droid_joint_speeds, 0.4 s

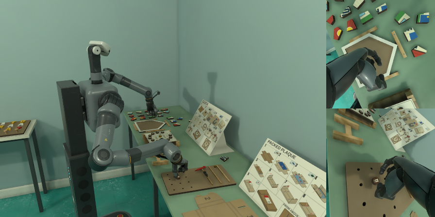R joints -38 46 9 127 61 -52 -27, 356 -379 37, 1 0 -100, 86 51 0, 14, tips 17 25 107, 26 68 109, 6 44 75, -13 40 67. L joints 71 77 -94 90 102 -53 111, 601 355 108, 8 -70 -71, -8 -71 70, 14, tips 17 -25 107, 26 -68 109, 6 -44 74, -13 -40 67. Torso joints 706. Base. Camera -291 -1381 830, 46 83 -32, 87 -49 -2

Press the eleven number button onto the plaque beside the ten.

[0.02, -0.02, -0.05, -0.06, -0.02, 0.04, -0.04, 0.85, 0.000, 0.000, 0.000, 0.000, 0.000, 0.000, 0.000, 0.000, 0.000, 0.000, 0.000, 0.000, 0.00, 0.00, 0.00, 0.00, 0.00, 0.00, 0.00, 0.85, 0.000, 0.000, 0.000, 0.000, 0.000, 0.000, 0.000, 0.000, 0.000, 0.000, 0.000, 0.000, 0.000, 0.000, 0.000, 0.000]
